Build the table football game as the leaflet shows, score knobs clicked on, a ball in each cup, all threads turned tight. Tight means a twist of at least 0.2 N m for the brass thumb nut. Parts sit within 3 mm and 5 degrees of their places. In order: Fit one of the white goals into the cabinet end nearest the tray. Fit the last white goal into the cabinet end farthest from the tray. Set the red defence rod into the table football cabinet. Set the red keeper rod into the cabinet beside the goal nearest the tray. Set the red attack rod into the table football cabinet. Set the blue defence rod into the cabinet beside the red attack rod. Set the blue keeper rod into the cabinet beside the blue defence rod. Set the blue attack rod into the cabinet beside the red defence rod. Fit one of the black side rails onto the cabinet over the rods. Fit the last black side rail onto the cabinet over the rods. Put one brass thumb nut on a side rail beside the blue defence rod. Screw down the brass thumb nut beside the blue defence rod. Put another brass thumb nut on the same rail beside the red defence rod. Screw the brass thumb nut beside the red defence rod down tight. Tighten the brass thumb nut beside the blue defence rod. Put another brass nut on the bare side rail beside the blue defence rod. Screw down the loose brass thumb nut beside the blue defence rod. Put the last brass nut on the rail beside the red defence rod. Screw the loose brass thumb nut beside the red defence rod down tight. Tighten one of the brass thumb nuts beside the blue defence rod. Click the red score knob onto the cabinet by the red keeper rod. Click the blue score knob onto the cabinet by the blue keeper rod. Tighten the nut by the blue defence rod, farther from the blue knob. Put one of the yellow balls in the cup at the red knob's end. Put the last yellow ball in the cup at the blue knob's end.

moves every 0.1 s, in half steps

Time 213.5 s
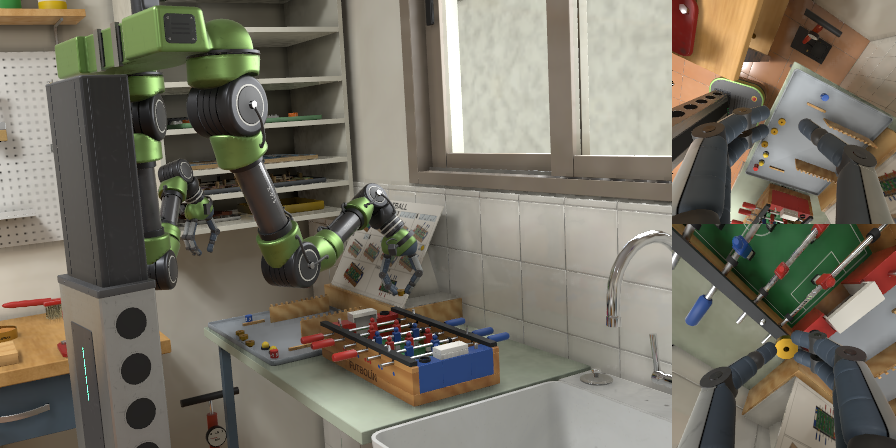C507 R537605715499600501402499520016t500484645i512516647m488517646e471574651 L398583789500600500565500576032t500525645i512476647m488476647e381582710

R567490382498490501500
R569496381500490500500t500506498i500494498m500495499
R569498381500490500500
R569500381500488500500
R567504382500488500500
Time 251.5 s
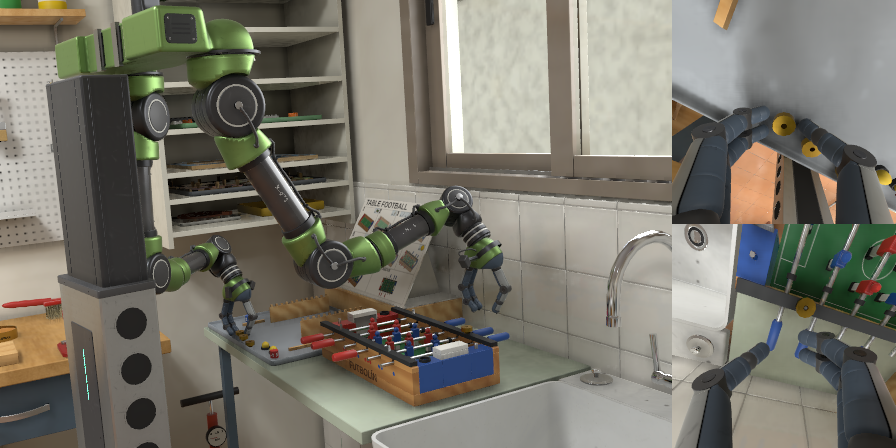C507 R578607665500600500423500563031t500475646i512524646m488524647e489571639 L422640770500600500585500447032t500525645i512476647m488476647e378582698

Lt500496500i500505500m500505500
Lt500490500m500510500
Lt500495500i500505500m500505500
Lt500495500i500506500m500506500
Lt500500499i500505500m500501500
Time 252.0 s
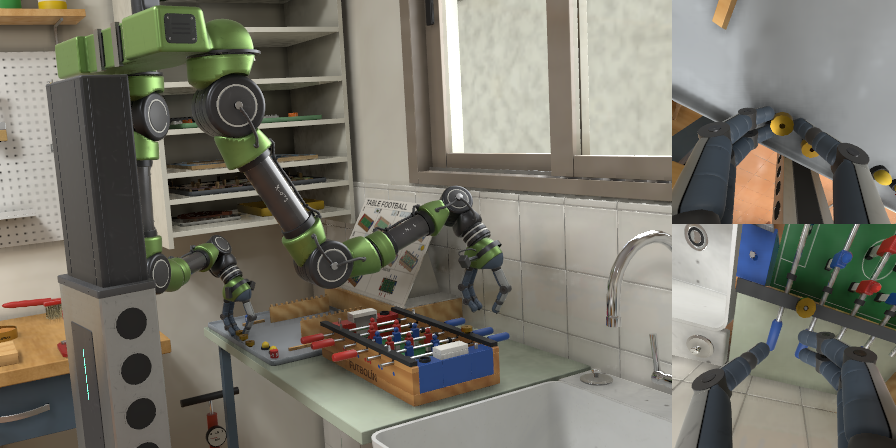C507 R578607665500600500423500563031t500475646i512524646m488524647e489571639 L422640770500600500585500447019t500519646i512482647m488482647e378582698

Lt500498499i500501499m500502499
Lt500495498i500502498m500504498
Lt500491498i500504498m500506498
hold
Lt500493498m500506498
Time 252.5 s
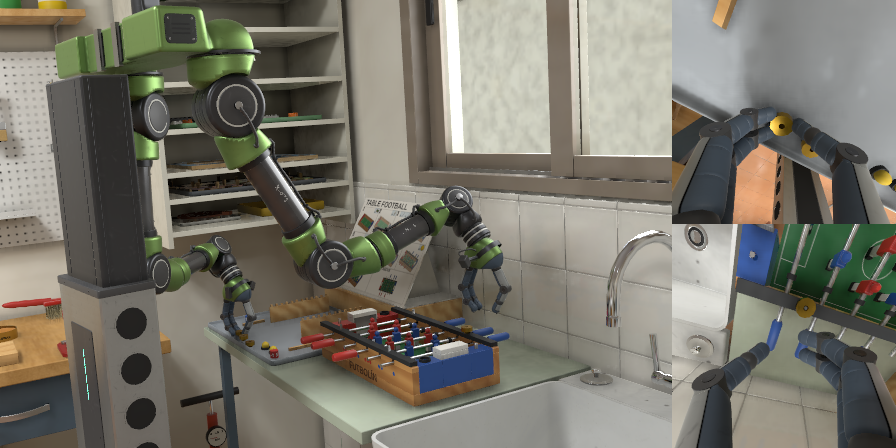C507 R578607665500600500423500563031t500475646i512524646m488524647e489571639 L422640770500600500585500447016t500516645i512483646m488483647e378582698

Li500505499m500507498
Li500506498
Lt500493497m500508497
hold
hold
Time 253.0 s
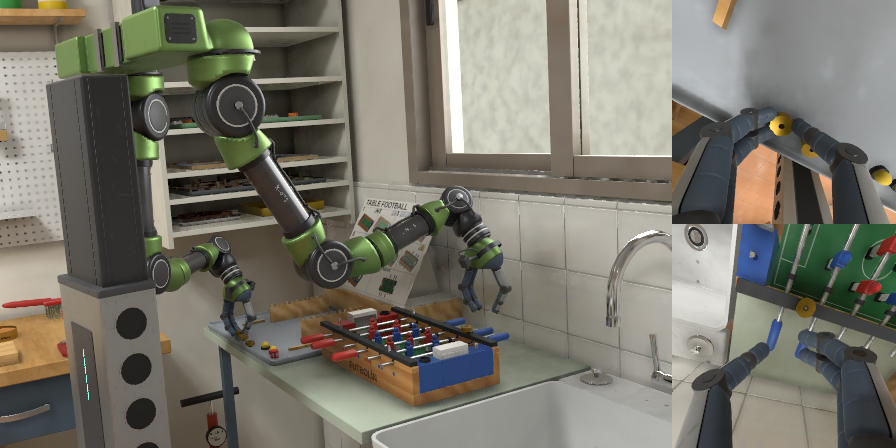C507 R578607665500600500423500563031t500475646i512524646m488524647e489571639 L422640770500600500585500447016t500516645i512484646m488483646e378582698

hold
Lt500492497
Li500506498
L499488498m500508497
L503472497
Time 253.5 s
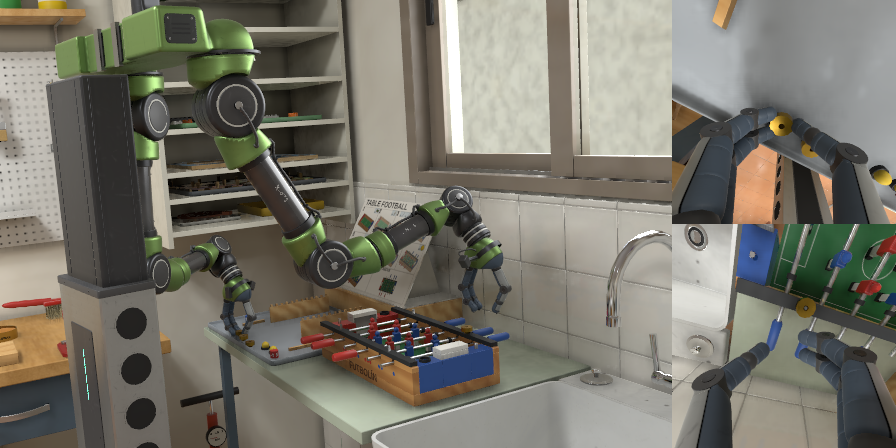C507 R578607665500600500423500563031t500475646i512524646m488524647e489571639 L422640770500600500585500447015t500516645i512484646m488484646e378582698

L522458486m500509497
L549448474502498499500t500491497i500507498
L577448461502496499500
L597450451500494500500
L609456443500492500500
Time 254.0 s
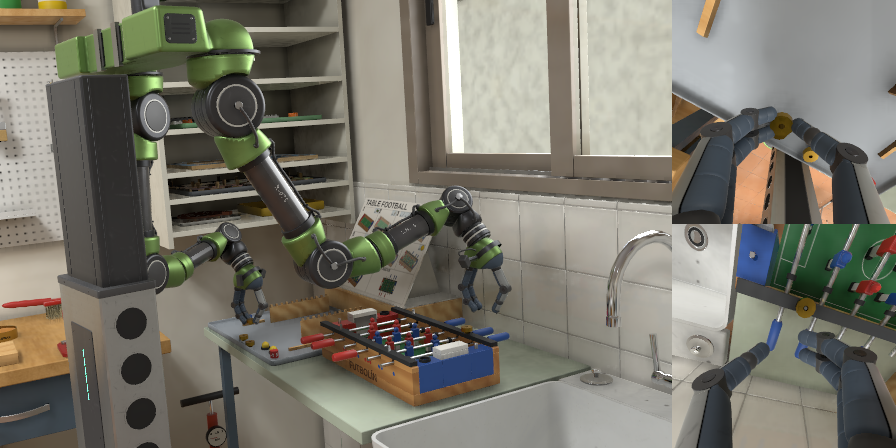C507 R578607665500600500423500563031t500475646i512524646m488524647e489571639 L434630764500600501586501448015t500516645i512484646m488484646e376582698

L615460441499492498500
L617462440499492498500
L617466440499492498500
L618468438500492500500
L618470438500492500500
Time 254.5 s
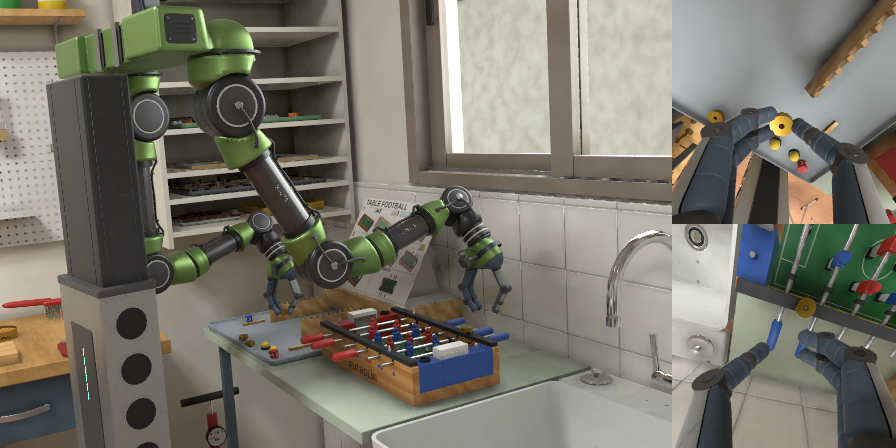C507 R578607665500600500423500563031t500475646i512524646m488524647e489571639 L459622752499600501589502454015t500516645i512484646m488484646e379582705

L620470440500492497500
L620470440500492497500
L620472440499492498500
L618470441500494500500
L618470441500494500500
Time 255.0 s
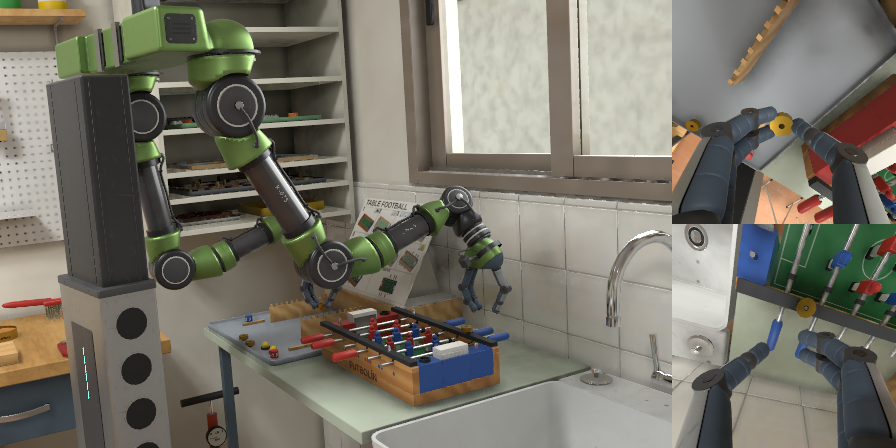C507 R578607665500600500423500563031t500475646i512524646m488524647e489571639 L486616739498600501591502459015t500516645i512484646m488484646e394581712

L617470440500492497500
L617472440500492497500
L617472440499492498500
L617474440500492500500
L620474440500492500500
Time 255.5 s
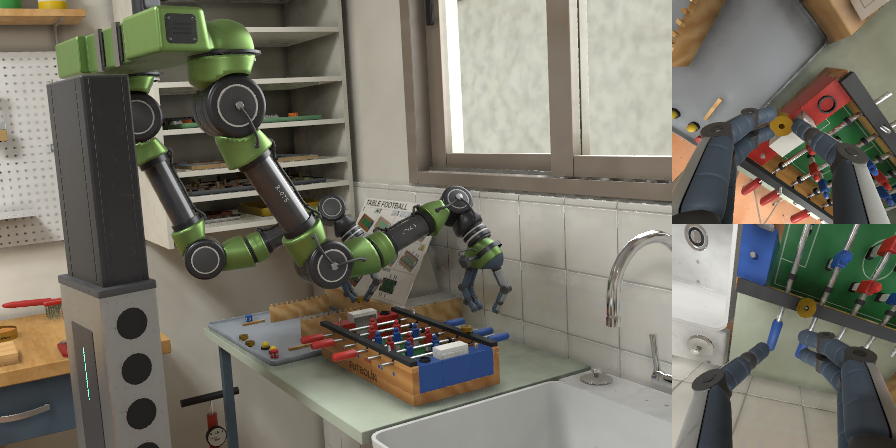C507 R578607665500600500423500563031t500475646i512524646m488524647e489571639 L512611726498600501593502464015t500516645i512484646m488484646e414576714

L618480438502492499500
L617484440500494497500
L608494445500494497500
L593502452499494498500
L564514467
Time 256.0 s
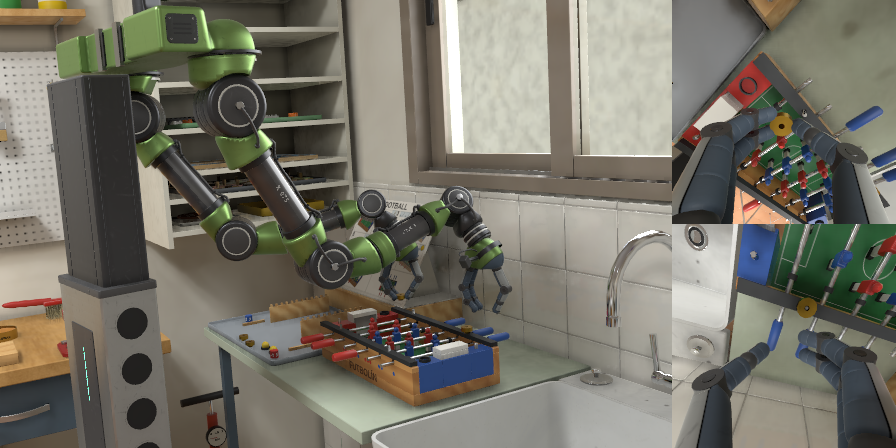C507 R579607665500600500423500563031t500475646i512524646m488524647e489571639 L537609714498600501595503469015t500516645i512484646m488484646e436565711

L534522481
L510520494
L500512500
hold
hold
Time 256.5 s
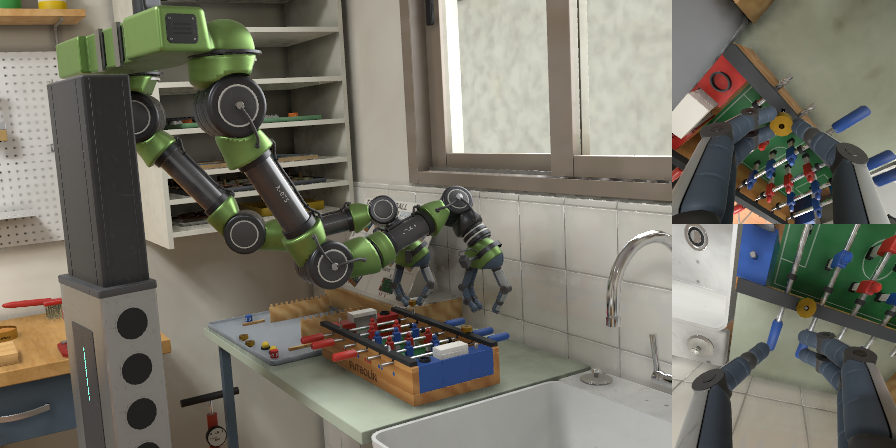C507 R578607665500600500423500563031t500475646i512524646m488524647e489571639 L542612712498600501595502470015t500516645i512484646m488484646e439562711

L497498500
hold
L497498500
hold
hold
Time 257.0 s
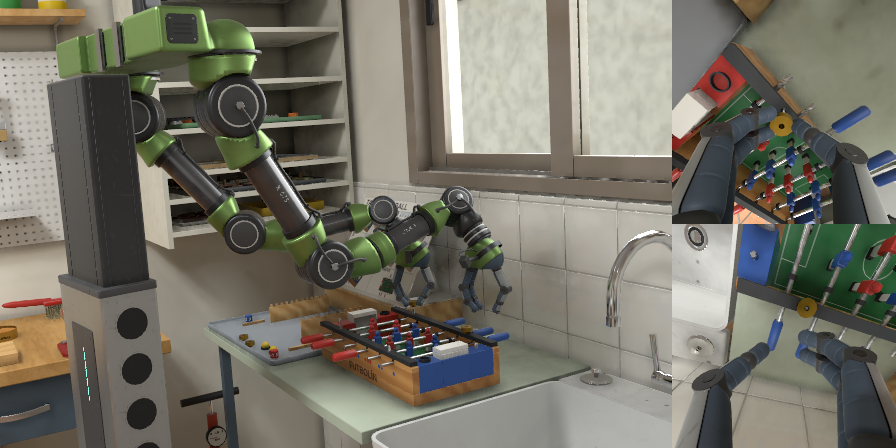C507 R579607665500600500423500563031t500475646i512524646m488524647e489571639 L542612712498600501595502470015t500516645i512484646m488484646e439562711

hold
hold
L496498501
hold
hold
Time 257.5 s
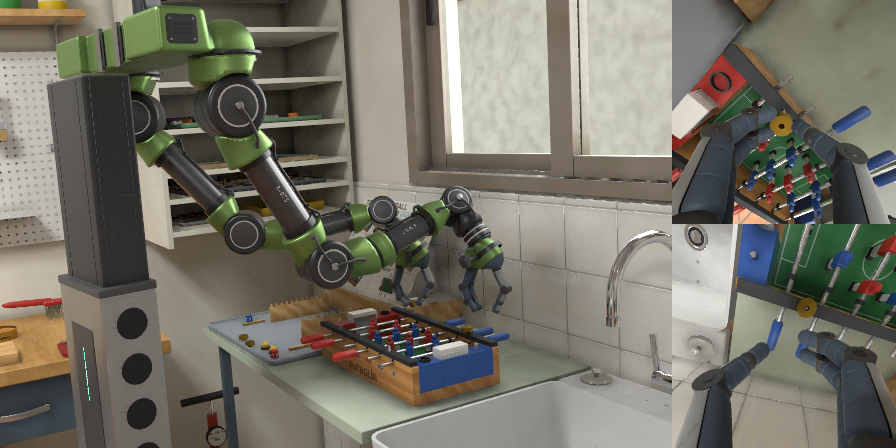C507 R579607665500600500423500563031t500475646i512524646m488524647e489571639 L542612712498600501595502470015t500516645i512484646m488484646e439562711

hold
hold
hold
hold
hold
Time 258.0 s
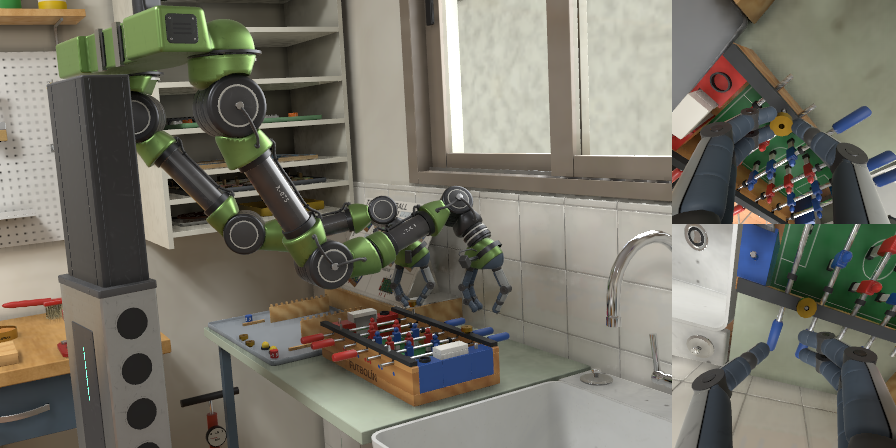C507 R579607665500600500423500563031t500475646i512524646m488524647e489571639 L542612712498600501595502470015t500516645i512484646m488484646e439562711

L498504501
L500506503498498501500
L498508504
L497506503
L497506500
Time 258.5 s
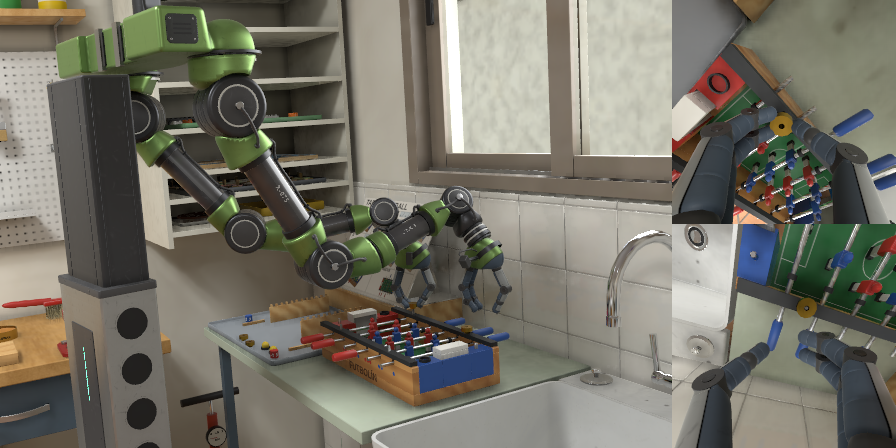C507 R579607665500600500423500563031t500475646i512524646m488524647e489571639 L542614712497600500596503471015t500516645i512484646m488484646e440562711

L497506500
L497506500
L497508500
L497508500
L496508501
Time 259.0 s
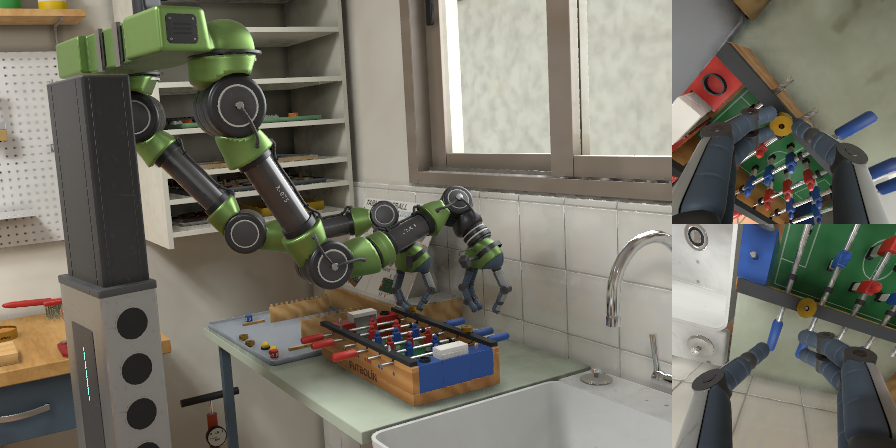C507 R579607665500600500423500563031t500475646i512524646m488524647e489571639 L542616712497600500596503471015t500516645i512484646m488484646e440562711

hold
hold
hold
Lt500492497i500506498m500508497
Lt500496499i500502499m500504499
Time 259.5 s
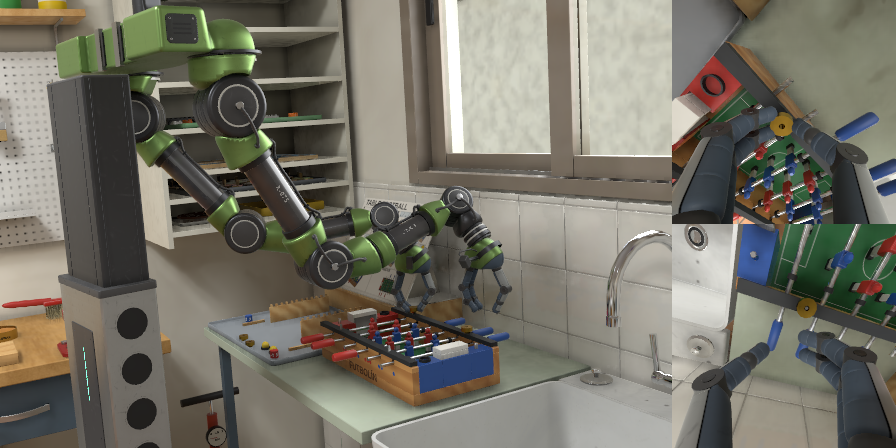C507 R579607665500600500423500563031t500475646i512524646m488524647e489571639 L542616712497600500596502471015t500516645i512484646m488484646e440562711

Lt500501500i500499500m500499500
Lt500502500i500498500m500498500
Lt500502500i500497500m500497500
Li500498500
hold
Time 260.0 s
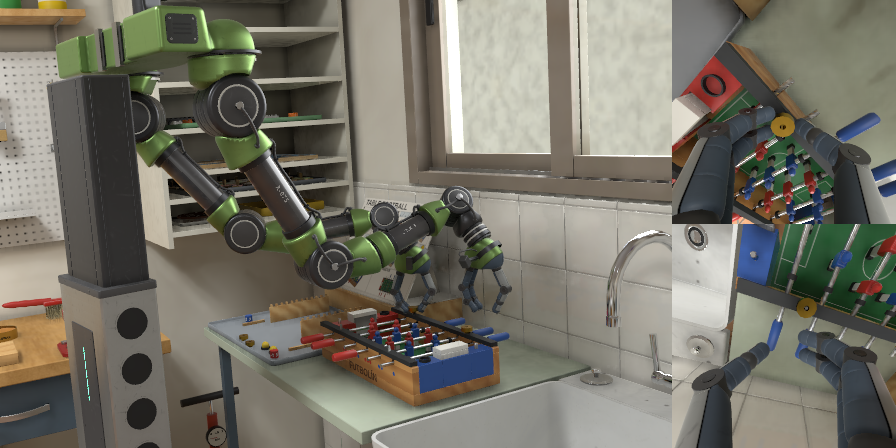C507 R579607665500600500423500563031t500475646i512524646m488524647e489571639 L542617712497600500596503471021t500519645i512481646m488482646e440562711

hold
L497496500
hold
hold
hold
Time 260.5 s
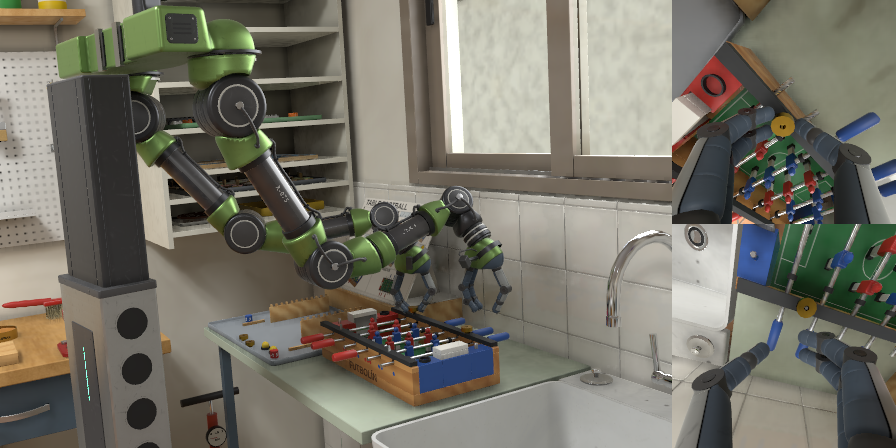C507 R579607665500600500423500563031t500475646i512524646m488524647e489571639 L542616712497600500596503471021t500520645i512481646m488481646e440562711

hold
L485498505499500493500
L473500502498500488500
L474500470498500488500
L485500442t500497499
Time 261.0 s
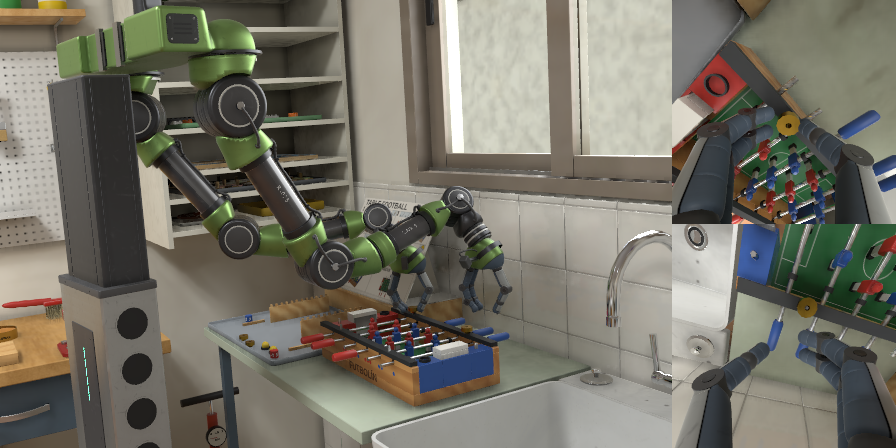C507 R579607665500600500423500563031t500475646i512524646m488524647e489571639 L540616712502600499596498471026t500524646i512481646m488481646e435565711

L510500468
L532496525
L535496578t500501500m500499500
L520498594i500501500
L486500546i500505499
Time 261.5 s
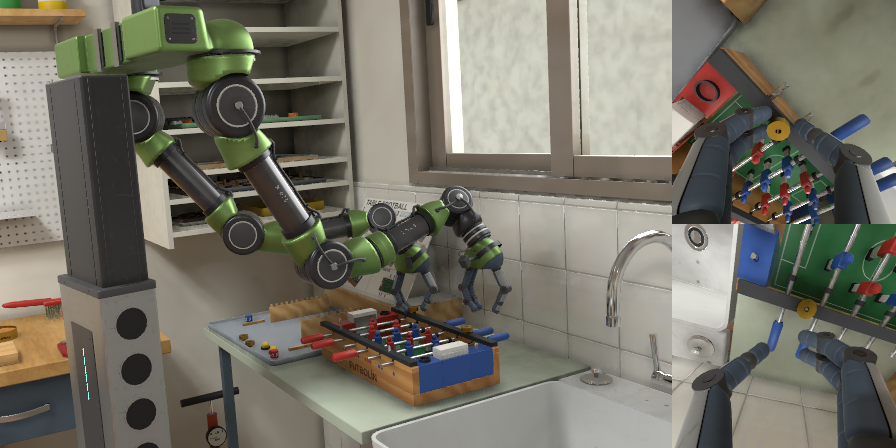C507 R578607665500600500423500563031t500475646i512524646m488524647e489571639 L543616716503600499596497471025t500520645i512479647m488477647e439562713

L463498481i500501500m500504499
L459500422
L478496406m500501500
L507498452
L532496522t500498500
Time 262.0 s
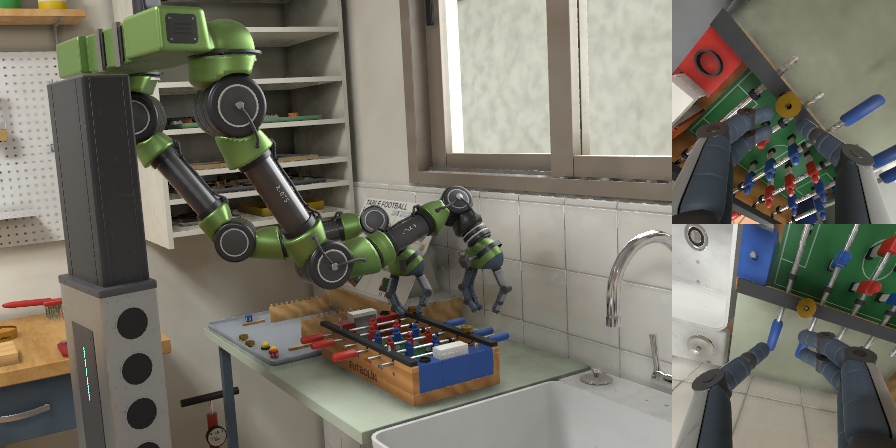C507 R578607665500600500423500563031t500475646i512524646m488524647e489571639 L539616706503600499595497470024t500522645i512480646m488480646e434566709

L535498581500500500500
L519500597
L488500547i500506499
L463498481i500502500
L458498420
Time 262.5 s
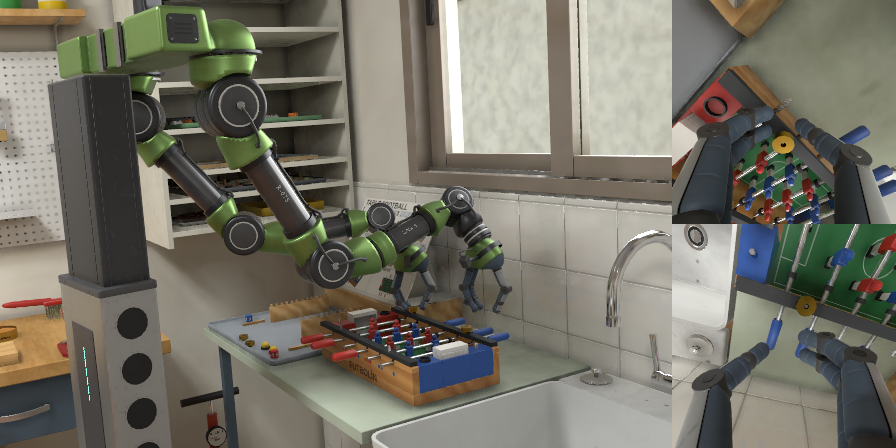C507 R579607666500600500423500563031t500475646i512524646m488524647e489571639 L542617717503600499596497471024t500521645i512480647m488480647e437564713

L478496406
L507498452
L531498524
L535498581
L519498597
